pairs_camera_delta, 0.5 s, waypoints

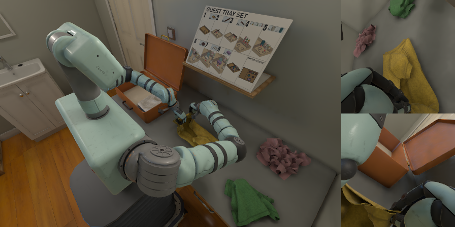R 136 -1 992, -7 57 82, -35 -78 52, 0, tips 13 43 101, 20 48 106, 4 37 101. L 53 53 947, -6 59 81, -90 -37 21, 0, tips 17 -37 103, 18 -47 106, 7 -44 104. Base. Camera 836, -7 -69 -72

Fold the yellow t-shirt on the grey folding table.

R: position x=+22 y=+7 z=-24 rotation rx=+1.3 ry=-1.4 rz=+1.3 thumb thumb_x=+5 thumb_y=+27 thumb_z=-19 index index_x=-4 index_y=-28 index_z=-16 middle middle_x=+0 middle_y=-4 middle_z=-2 | L: position x=+20 y=+9 z=-25 rotation rx=+1.5 ry=-1.3 rz=-0.1 thumb thumb_x=+1 thumb_y=-32 thumb_z=-21 index index_x=-2 index_y=+27 index_z=-15 middle middle_x=-2 middle_y=+10 middle_z=-6 | base forward=+0 left=+0 turn_left=+0.0
